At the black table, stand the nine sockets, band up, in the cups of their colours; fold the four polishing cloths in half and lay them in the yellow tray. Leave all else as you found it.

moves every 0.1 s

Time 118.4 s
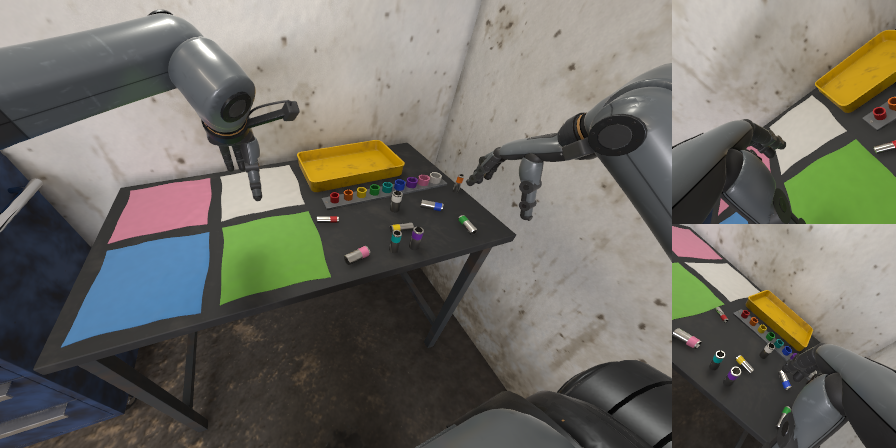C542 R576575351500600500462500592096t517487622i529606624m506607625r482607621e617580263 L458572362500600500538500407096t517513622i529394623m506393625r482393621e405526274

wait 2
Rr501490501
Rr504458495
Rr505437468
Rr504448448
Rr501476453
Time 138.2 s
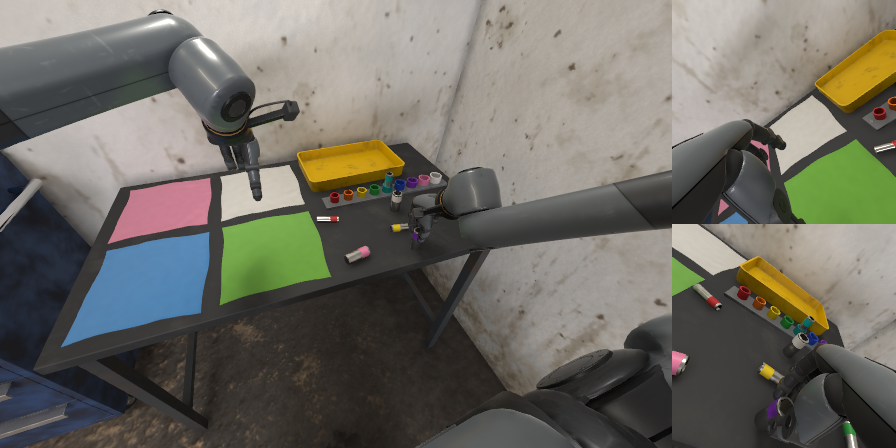C542 R550615365500600500488500599018t516527625i525562626m506562626r487540567e605519283 L458572362500600500538500407071t517513622i529395624m506456575r487460567e405526274

Rt501510497i499493497m500497498r500500499
R500500500t502517494i499489496m500494496r500500497
Rt502518495
Rm500493497r500500497
Rr500500497
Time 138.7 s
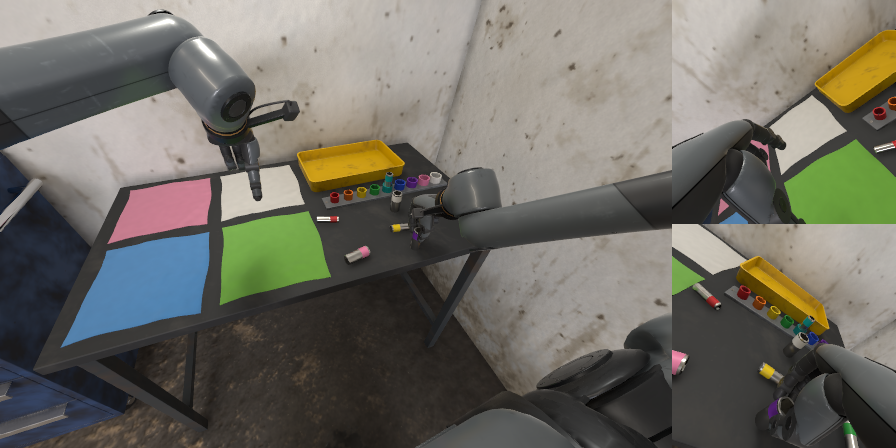C542 R550615365500600500488500599016t516529624i525561625m506562624r487540563e605519283 L458572362500600500538500407071t517513622i529395624m506456575r487460567e405526274

Rr500500497
Rr500500497
hold
R500496500r500501497
R500490500
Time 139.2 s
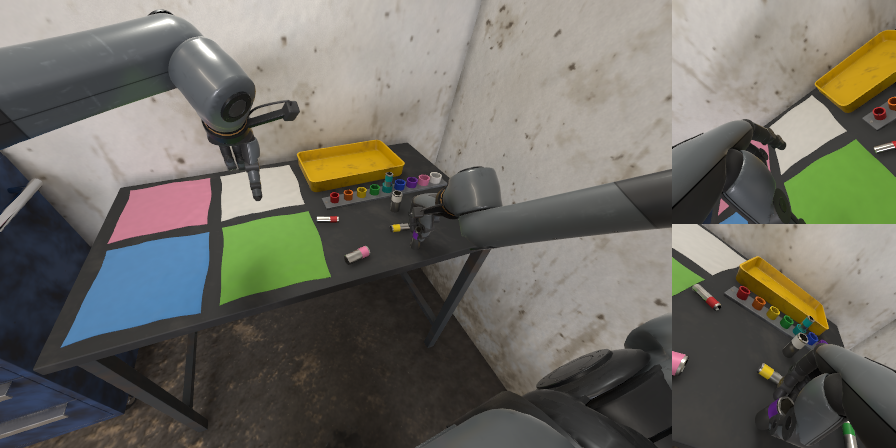C542 R550614365500600500488500599016t516529624i525561625m506562624r487541559e604518283 L458572362500600500538500407071t517513622i529395624m506456575r487460567e405526274

R499482499
R499475499r500501498
R499470501t503517495i499489497
R500466506t503519494i499488496m500492497r500501499
R501470514t503521493i499487496m500491496e495492495
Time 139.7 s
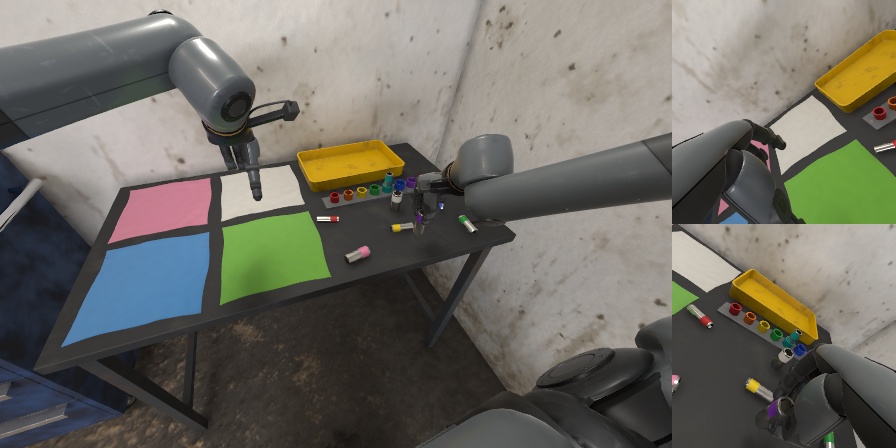C542 R550600367500600500488500599016t516529624i525560625m506562624r486542557e599508278 L458572362500600500538500407071t517513622i529395624m506456575r487460567e405526274

R504478525t503522493
R505488533500501500500
R506495536i499486495
R505499533500501500500
R506499526500502500500
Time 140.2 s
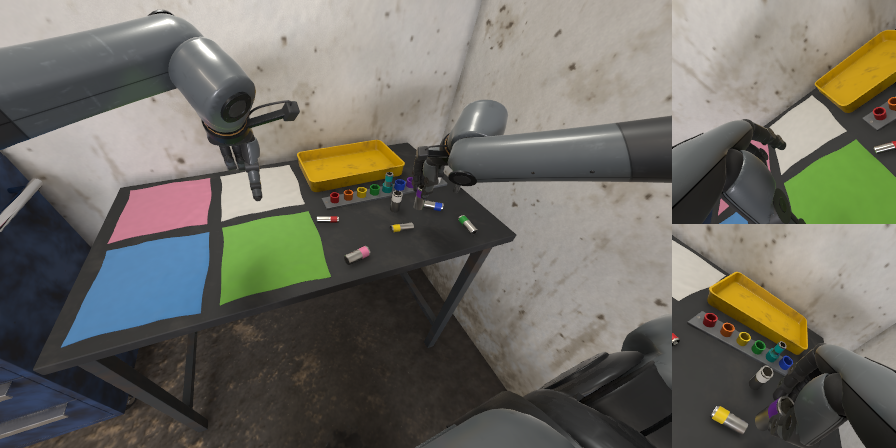C542 R553596383500600499489501599016t516529624i525560625m506562624r486543557e605521286 L458572362500600500538500407071t517513622i529395624m506456575r487460567e405526274

R507499520
R507500518e510559514
R503499523501501500500e499543517
R504500530
R505499535500501500500
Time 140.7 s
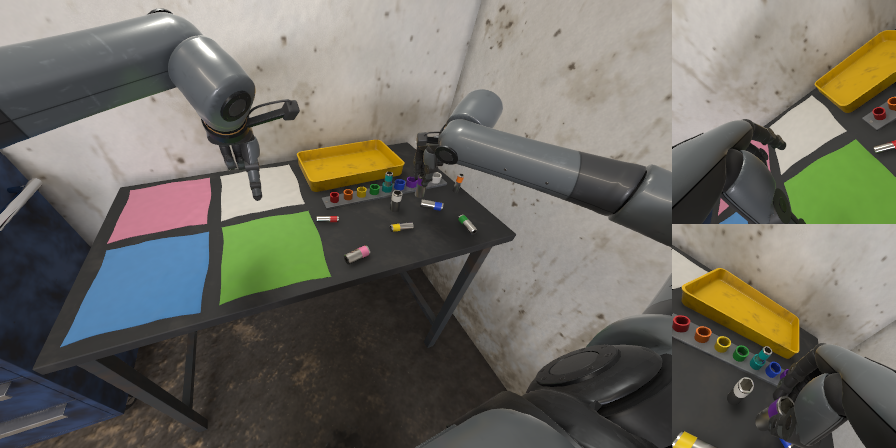C542 R555595397500600500491500600016t516529624i525560625m506562624r486543557e609551296 L458572362500600500538500407071t517513622i529395624m506456575r487460567e405526274

R506500537500501500500
R506500537500502500500
R506500536
R506499536501501500500
R506499537501501500500
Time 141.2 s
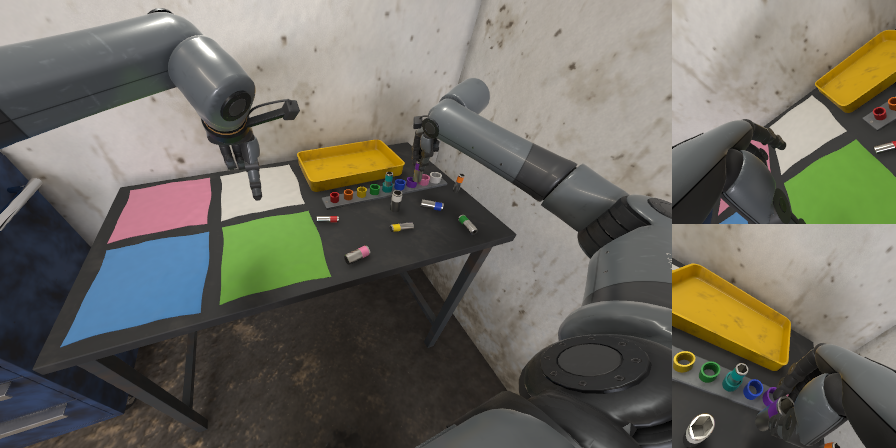C542 R558595417500600499493501600016t516529624i525560625m506562624r486543557e598562310 L458572362500600500538500407071t517513622i529395624m506456575r487460567e405526274

R507500537501502500500
R507501536
R506507530
R504514521501501500500
R503517512
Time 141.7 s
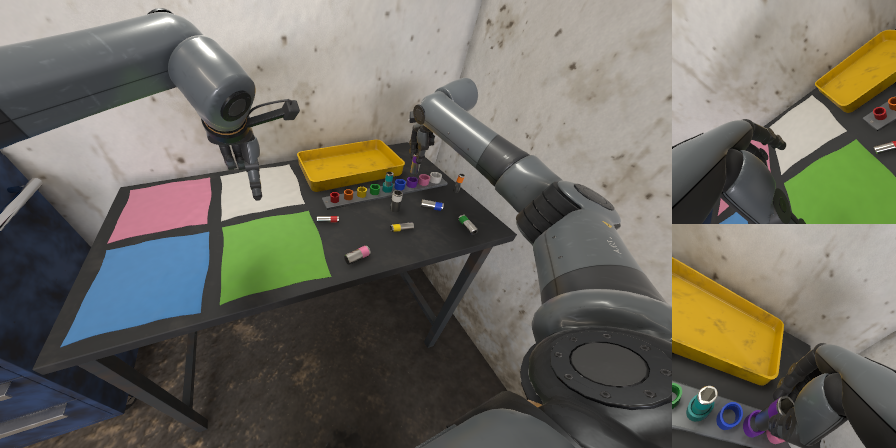C542 R561600432500600499495501600016t516529624i525560625m506562624r486543557e582564321 L458572362500600500538500407071t517513622i529395624m506456575r487460567e405526274

R503516505
R502511501
R501504499501501500500
hold
hold
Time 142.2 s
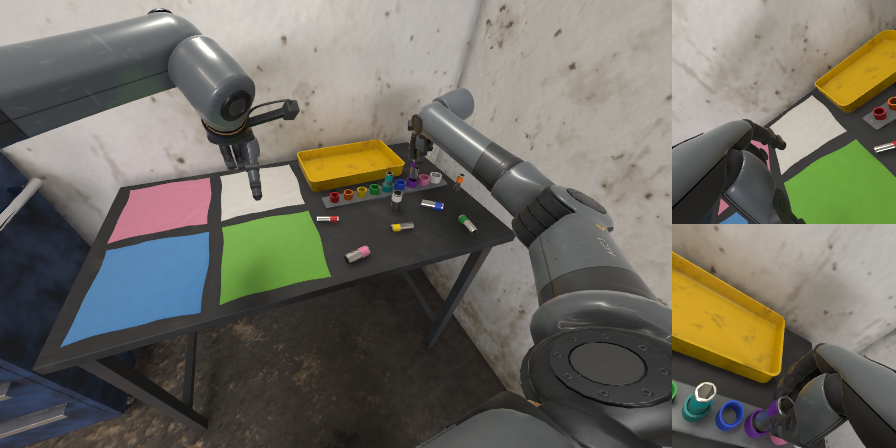C542 R561603433500600500496500600016t516529624i525560625m506562624r486543557e581566321 L458572362500600500538500407071t517513622i529395624m506456575r487460567e405526274

R501499500
hold
hold
R500500500501500500500
R500502500502500499500
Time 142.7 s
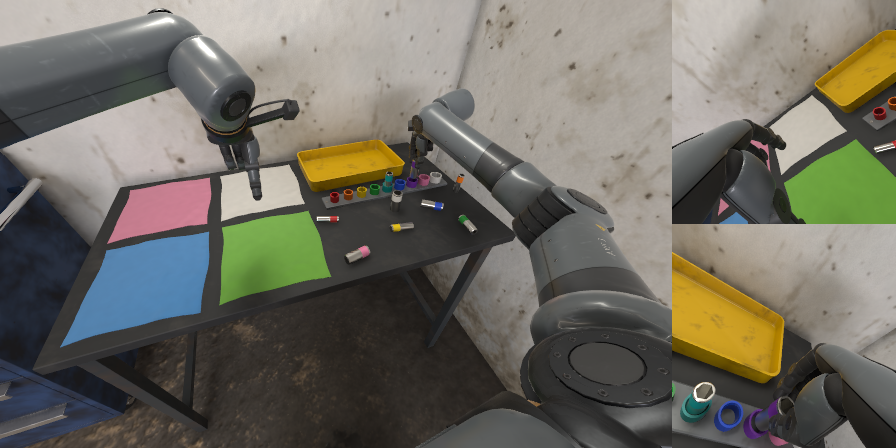C542 R561604433500600501496499600016t516529624i525560625m506562624r486543557e582567321 L458572362500600500538500407071t517513622i529395624m506456575r487460567e405526274

R500502500502500499500t504522493
R500502500502500500500
R500502500
R500502499
R500501499
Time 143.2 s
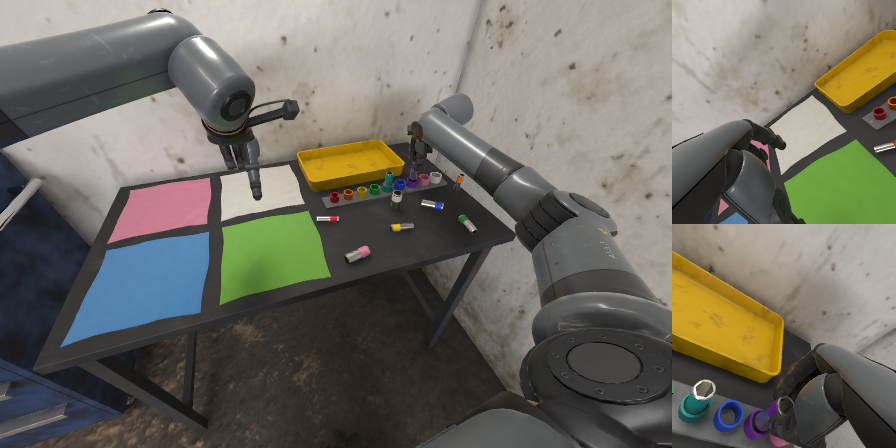C542 R561605433501600503496497600016t516529624i525560625m506562624r486543557e583568320 L458572362500600500538500407071t517513622i529395624m506456575r487460567e405526274

R500501500
R500501500
R500501499
R500501499
R500501500
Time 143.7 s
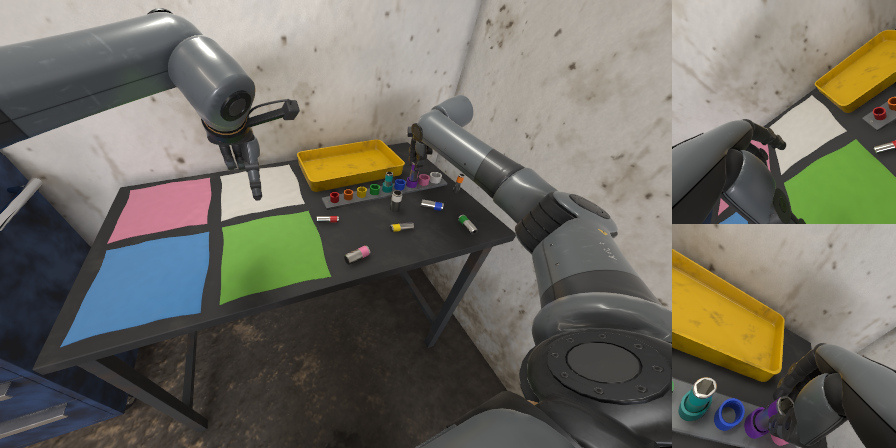C542 R561606433501600503496497600016t516529624i525560625m506562624r486543557e583568320 L458572362500600500538500407071t517513622i529395624m506456575r487460567e405526274

R500502500
R500502500
R500502500
R500503500
R500503499
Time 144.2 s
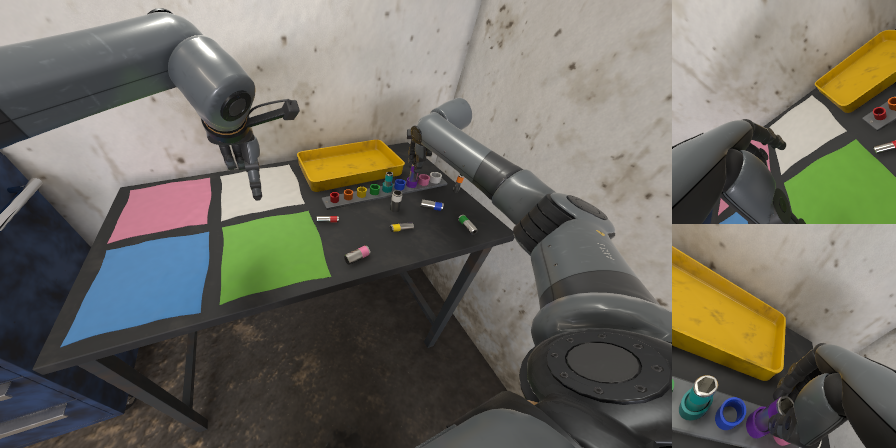C542 R561608434501600503496497600016t516529624i525560625m506562624r486543557e583569320 L458572362500600500538500407071t517513622i529395624m506456575r487460567e405526274

R500504499
R500504500
R500504500
R500503499
R500503499
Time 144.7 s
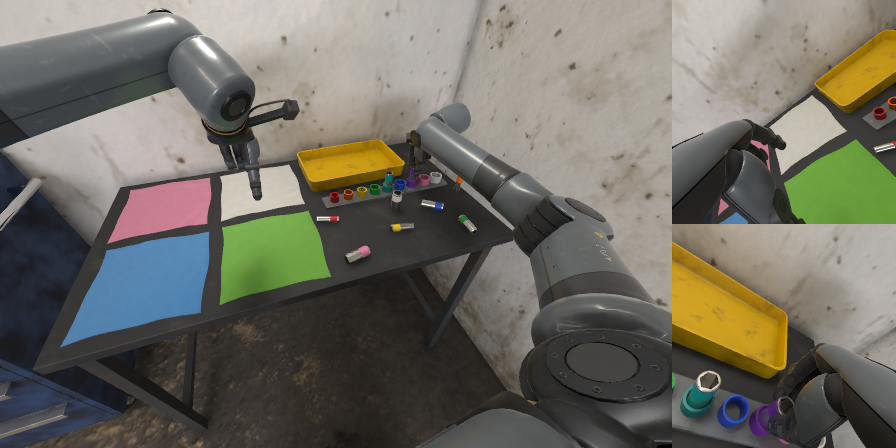C542 R561610433501600503496497600016t516529624i525560625m506562624r486543557e583570320 L458572362500600500538500407071t517513622i529395624m506456575r487460567e405526274

R500503500
R500502500
hold
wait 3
Rt503516496i499490497m500494498
Rt501505499i500497499m500498499
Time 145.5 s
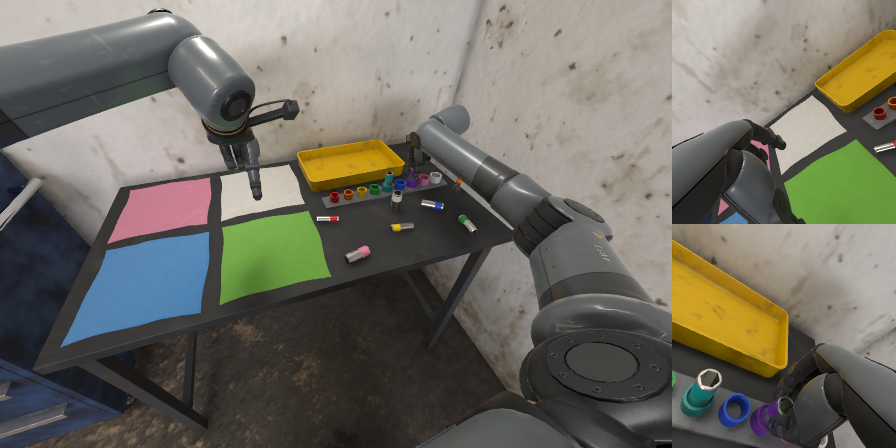C542 R561611434501600503496497600016t516529624i525560625m506562624r486543557e582570320 L458572362500600500538500407071t517513622i529395624m506456575r487460567e405526274

Rt500499500i500501500m500501500
Rt500499500i500501500m500501500
Rt500498500i500502500m500502500
Rt500498500i500502500m500502500
Rt500495499i501508499m500506499r500499502
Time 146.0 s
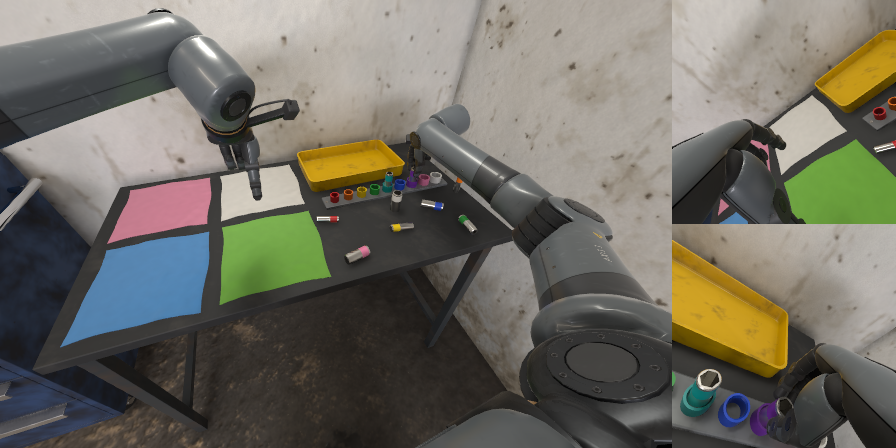C542 R561611434501600503496497600021t516526624i525563626m506564625r486543557e582570320 L458572362500600500538500407071t517513622i529395624m506456575r487460567e405526274

Rt500490500i501513499m500511500r500499505
Rt500487500i502516499m500515500r500498506
Rt500491500i501511500m500511500r500498506
Rr500499505
Ri500501500
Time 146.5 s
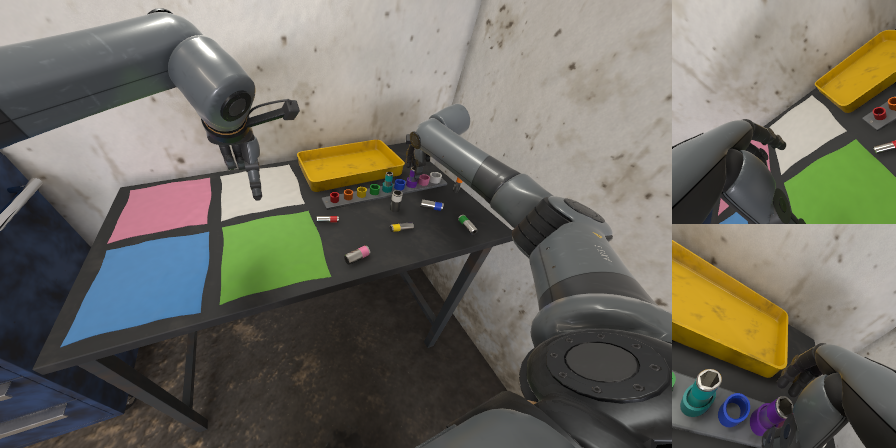C542 R561611434501600503496497600050t516513624i527580625m506580624r487540564e582570320 L458572362500600500538500407071t517513622i529395624m506456575r487460567e405526274

Rr500500502
hold
Rt501500500r500500501
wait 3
R500499500
R500493500
R499486499
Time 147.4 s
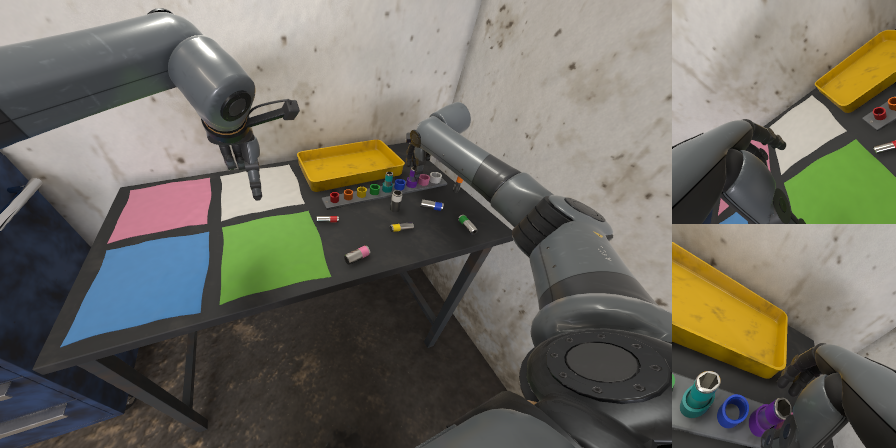C542 R561609434501600503496497600051t517513623i527580625m506580624r487540567e582570320 L458572362500600500538500407071t517513622i529395624m506456575r487460567e405526274

R499479498
R498476496e505488500
R492478487500501500500
R486484478499502500500
R483492472499502500500
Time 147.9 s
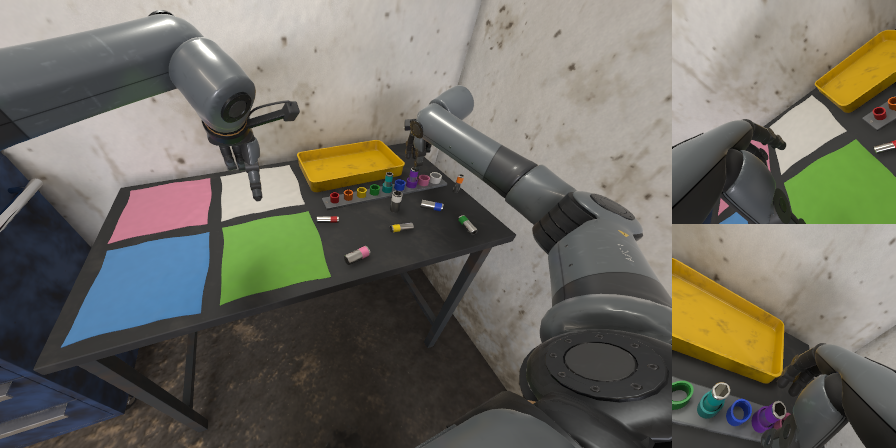C542 R557600427501600503498497600051t517513623i527580625m506580624r487540567e587566318 L458572362500600500538500407071t517513622i529395624m506456575r487460567e405526274

R482497470499502500500
R481500468499503500500
R481500468498503500500
R481501469498503500500
R482504471
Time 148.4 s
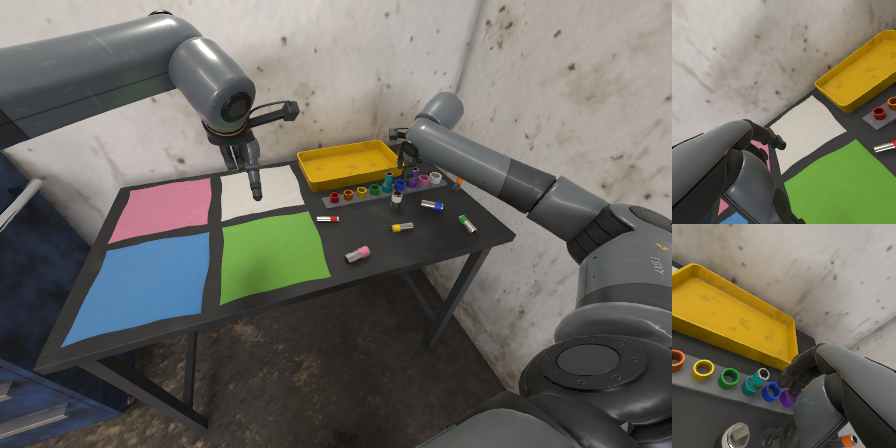C542 R547600410501600501503499600051t517513623i527580625m506580624r487540567e596566310 L458572362500600500538500407071t517513622i529395624m506456575r487460567e405526274

R485514476499502500500
R489523482
R494528491
R498527497
R500523500
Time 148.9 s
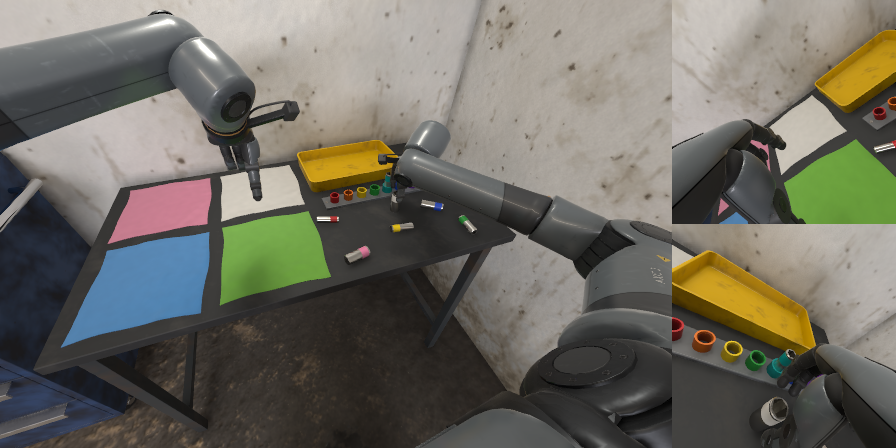C542 R543612403501600500504499600051t517513623i527580625m506580624r487540567e599570307 L458572362500600500538500407071t517513622i529395624m506456575r487460567e405526274

R501516500
R500508500e500500500
hold
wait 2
Rt500504500i500497500m500497500
Rt500505500i500495500m500495500
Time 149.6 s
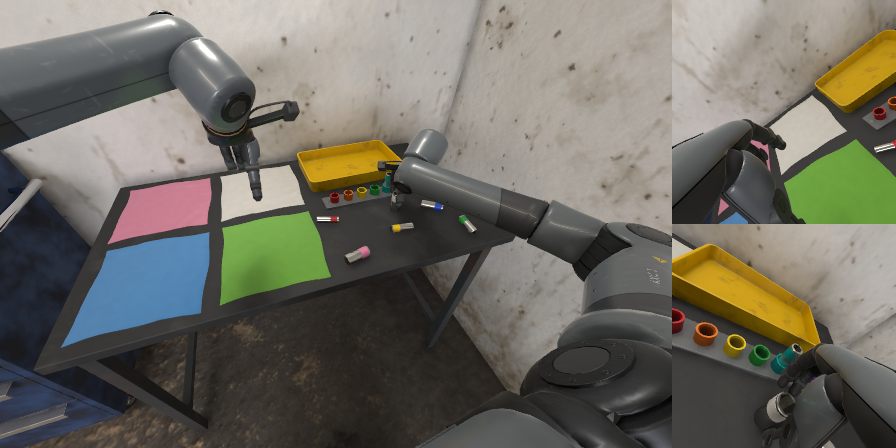C542 R543615404500600500504500600050t517513624i527579625m506580624r487540567e599571307 L458572362500600500538500407071t517513622i529395624m506456575r487460567e405526274

Rt500505500
Rt500504500i500495500m500496500
Rt500504500i500495500m500496500
Rt500504500i500495500m500496500
Rt500504500i500495500m500496500
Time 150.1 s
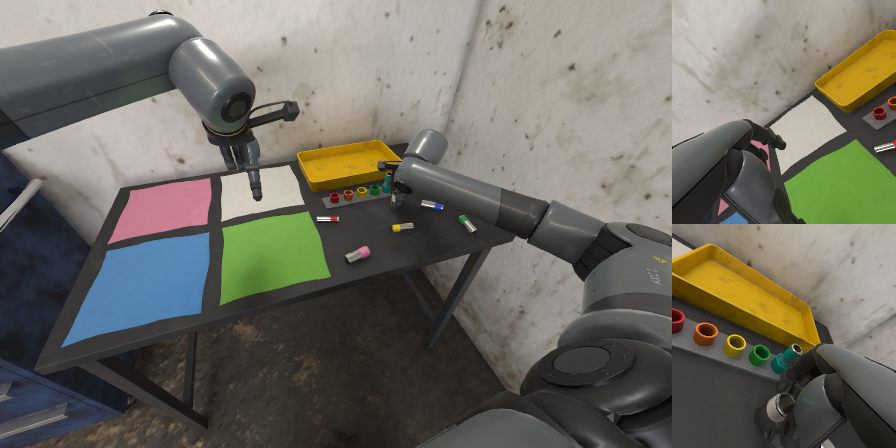C542 R543615404500600500504500600035t517520624i526571625m506572624r487540567e599571307 L458572362500600500538500407071t517513622i529395624m506456575r487460567e405526274

Rt500504500i500495500m500496500
Rt500504500i500495500m500496500
Rt500504500i500495500m500496500
Rt500504500i499494500m500496500
Rt500504500i500501500m500496500
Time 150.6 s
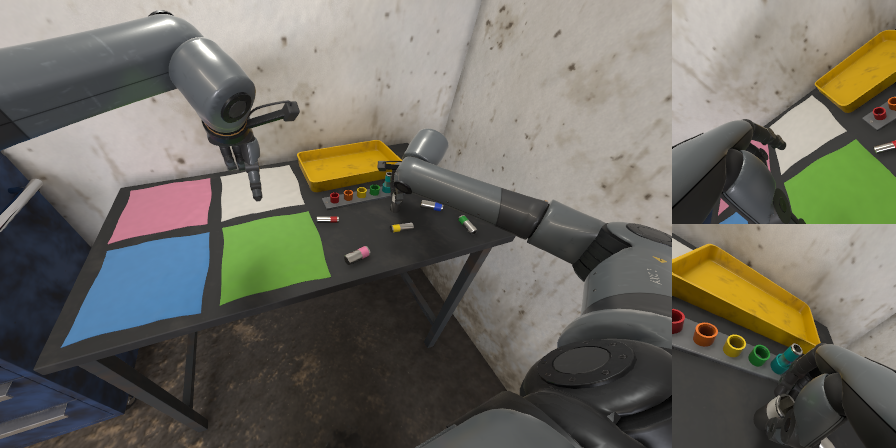C542 R543615404500600500504500600024t517526624i525565625m506566624r487540567e599571307 L458572362500600500538500407071t517513622i529395624m506456575r487460567e405526274

Rt499500500i500502500m500496501
Rt500499500m500498501
Rt500508498i499493499m500497499r500500499
Rt501515496i499489498m500495497r500500497
Rt501511498i499493499m500497498
